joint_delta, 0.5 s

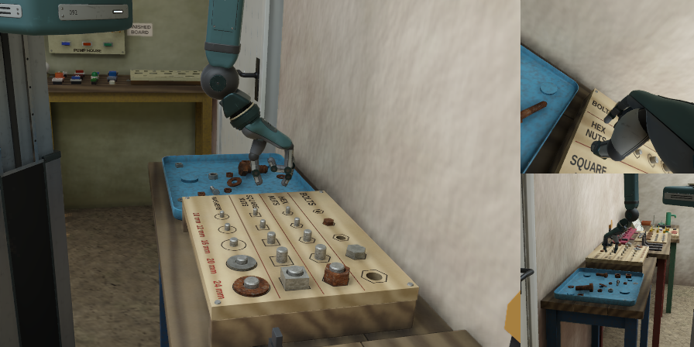R joints -20 68 116 -41 -1, 483 166 119, 1 -1 -100, 94 35 0, 24, tips 15 20 124, 15 74 125, 6 43 74. Torso joints 906. Base. Camera 817 -826 486, -32 89 -32, 93 36 5

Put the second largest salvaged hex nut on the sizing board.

R378580539385512499t500500500i500500500m500500500 B500500500
